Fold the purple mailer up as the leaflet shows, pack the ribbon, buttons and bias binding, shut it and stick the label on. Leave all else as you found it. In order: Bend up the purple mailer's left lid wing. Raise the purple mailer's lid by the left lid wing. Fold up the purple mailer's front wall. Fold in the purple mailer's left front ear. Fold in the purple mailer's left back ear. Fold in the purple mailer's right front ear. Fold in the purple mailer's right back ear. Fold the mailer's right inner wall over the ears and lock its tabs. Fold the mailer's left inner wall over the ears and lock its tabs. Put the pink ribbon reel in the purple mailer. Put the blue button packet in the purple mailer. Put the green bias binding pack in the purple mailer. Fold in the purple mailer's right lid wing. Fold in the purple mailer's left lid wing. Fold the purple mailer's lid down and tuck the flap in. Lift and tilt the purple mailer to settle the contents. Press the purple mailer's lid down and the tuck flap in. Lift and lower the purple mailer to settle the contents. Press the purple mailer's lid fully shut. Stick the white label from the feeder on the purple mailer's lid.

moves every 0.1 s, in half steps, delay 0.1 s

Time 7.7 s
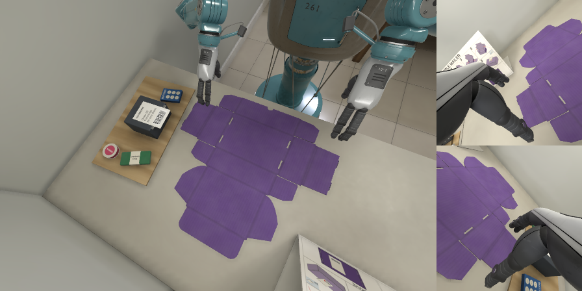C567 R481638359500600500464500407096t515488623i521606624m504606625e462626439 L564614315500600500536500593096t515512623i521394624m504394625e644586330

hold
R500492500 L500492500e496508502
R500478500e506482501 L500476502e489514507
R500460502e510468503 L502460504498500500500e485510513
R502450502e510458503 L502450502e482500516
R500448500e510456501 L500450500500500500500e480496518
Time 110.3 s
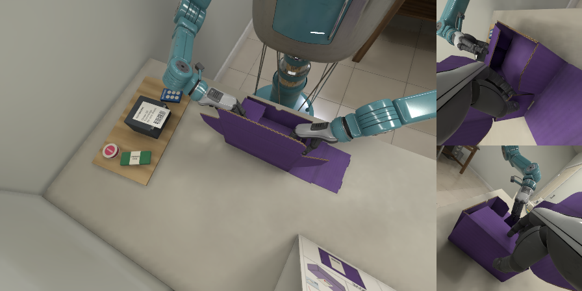C567 R498647334528595485585468458034t515514625i515581625m506544574e464616419 L546653305478590462587501451013t515467624i521439625m504439625e645603327

hold
hold
Ri500499500
Lm501500500
Ri500498500
L506502505502500498500
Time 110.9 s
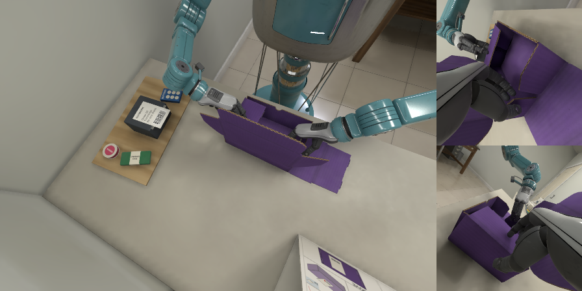C567 R498647334528595485585468458033t515514625i515581625m506544574e464616419 L546653305478590462587501451020t515471624i521436626m504435625e645603327

L516504520504500496500
L525504534507500495500
L528500539509500495500
L529494537508500497500
L529492537506500497500
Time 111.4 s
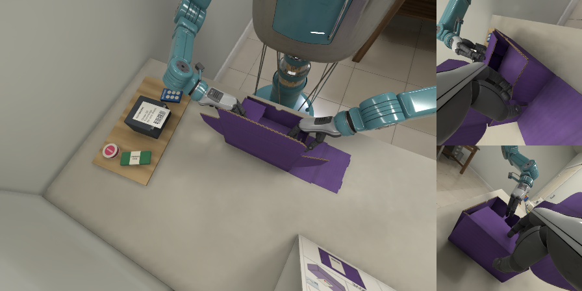C567 R498647334528595485585468458033t515514625i515581625m506544574e464616419 L552653312481592467587500451020t515471624i521436626m504435625e650602329

L525494531506500497500
L512496517
Ri501498500
hold
L500502498
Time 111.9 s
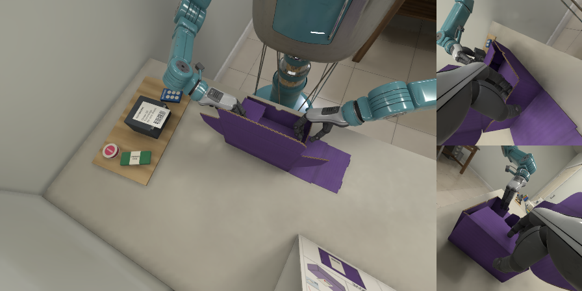C567 R498647334528595485585468458033t515514625i515581625m506544574e464616419 L556652317483594470587500451020t515471624i521436626m504435625e653600330

Lt500495500i501505500m500504500
Li501506500
Lt500495500i500506500m500505500
Lt500495500i500506500m500505500
Lt500496500i500506500m500505500
Lt500496500i500506500m500505500
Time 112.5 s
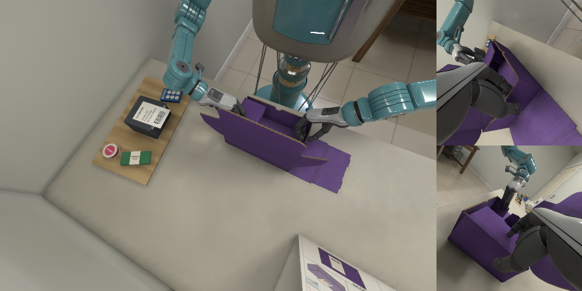C567 R498647334528595485585468458033t515514625i515580625m506544574e464616419 L556652317483594470587500451007t515465624i521443626m504442625e653600330

Lt500495500i500506499m500505500
Lt500497500i500502499m500505500
Lt500498499i500504499m499500500
Lt501491496i499508497m500501498
L500500500t501484493i498513495m500503497
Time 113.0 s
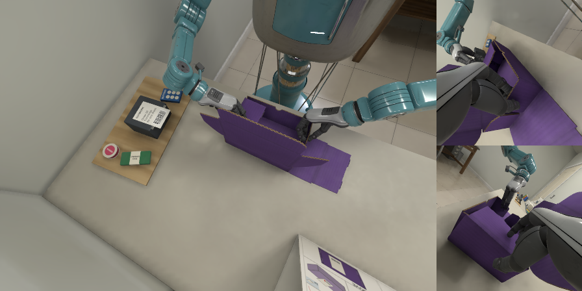C567 R498647334528595485585468458033t515514625i515580625m506544574e464616419 L556652317483594470587500451001t515462625i522446626m504447625e653600330

Lt502480492i498515493m500505497
hold
Ri500497500 Lt502482493
Lm501503499
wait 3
L496502500
L490508497500500498500
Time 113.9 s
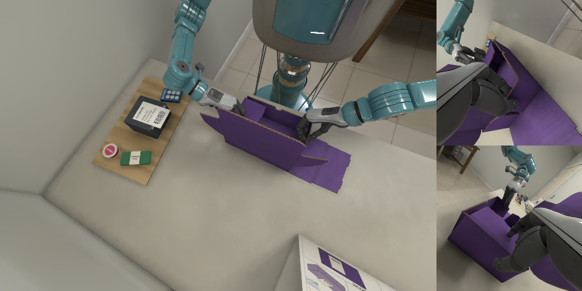C567 R498647334528595485585468458033t515514625i515580625m506544574e464616419 L556652317483594470587500451000t515460624i520448626m505448624e653601330

L486510495
hold
L498504498
Lm500505497
hold
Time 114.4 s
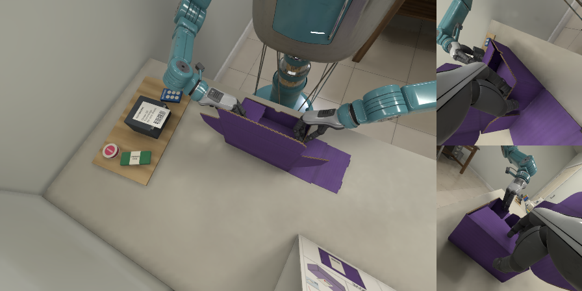C567 R498647334528595485585468458033t515514625i515580625m506544574e464616419 L554654316483594470587500451000t515460624i520448625m505447624e651602330

R502502502i500498499
R512502505502502500500
R519504510502504500500
R523504510502506502500i501499500
R523504508i501500501
R521502508502504500500
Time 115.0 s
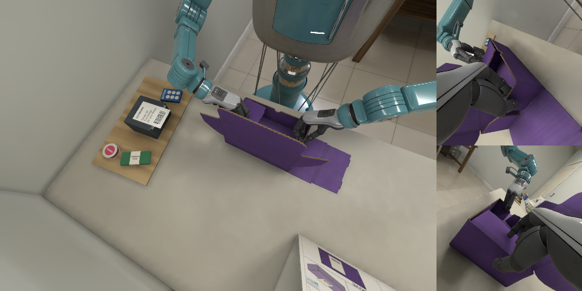C567 R502647336527595485584469455032t515514625i515578624m506544574e465618421 L554654316483594470587500451000t515460624i520448625m504447624e651602330

R517502508500504500500
R510502505i500501500
hold
hold
R500502498504500504500t500502499i500498500
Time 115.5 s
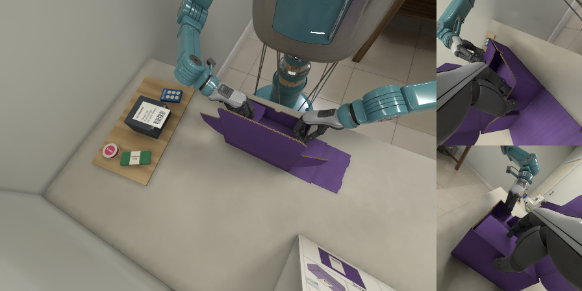C567 R505648337527595485583469453033t515514625i515580625m506544574e465619423 L554654316483594470587500451000t515460624i520448625m504447624e651602330

R500504498507502511500t500505499i500495500
R500506498507502513500t500505500 Li499513495
R498508500507500513500t500499500
R498512500509500513500t500499500i500495500
R498514502510500517500
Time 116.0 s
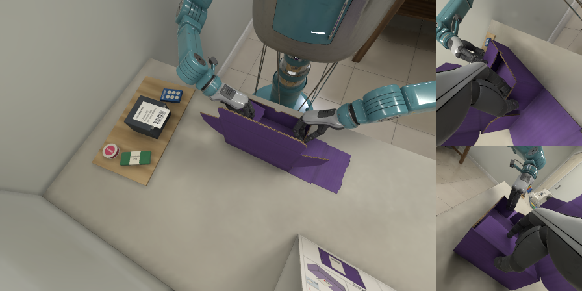C567 R505649337518598490585480451030t515516624i515578625m506544574e464617420 L554654316483594470587500451000t515460624i520448626m504447624e651602330

R498512502510500519500i500495500
R498512502510500519500
R498514502510500519500t501507499i501493499
R496514502510498517500m500500498
R496510502509498515500t501507500i501493499
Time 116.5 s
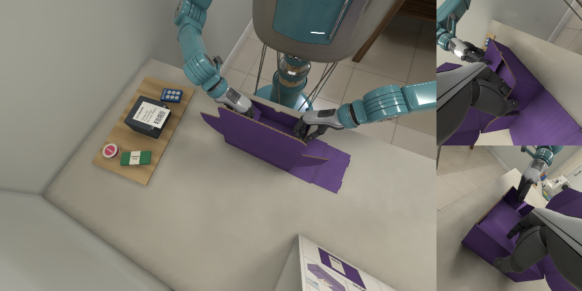C567 R504652338501600499587499450027t515518624i515575625m506544574e464615415 L554654316483594470587500451000t515460624i520448626m504447624e651602330

R496508502507500513500t500505500i501494499m500500497
R498506502505500511500
R500504500503500506500t500503500i501494500
R500502500504500504500t500503500i500494500
hold
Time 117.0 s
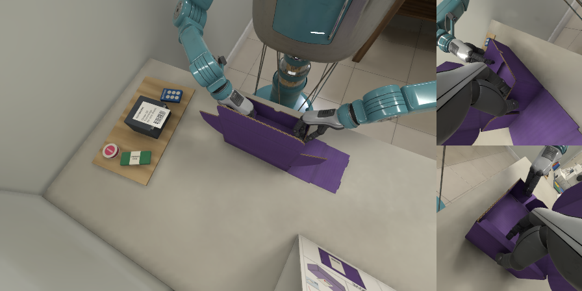C567 R503654339492600505587509451019t516524624i516571625m506544571e465614412 L554653316483594470587500451000t515460624i520448626m504447624e651602330

R500502500502500502500t500504499i500494499
Rt500504499i501493499
hold
Rt500505499i501493499
Rt500506499i500492498m500500499 L500502500
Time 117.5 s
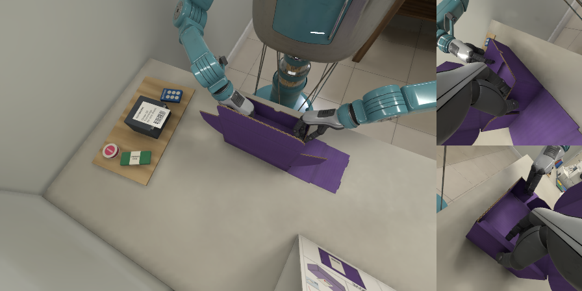C567 R503654339491599506586511451016t515525624i516569625m506544571e465614412 L554653316483594470587500451000t515460624i520448626m504447624e651602330

Rt501507499i501491498
Rt501509499i501491498
Rt500510498i501490498m500500499
R498500500497500494500t501511498i501490498m500500499
R494498501491500485500t501512497i501489497
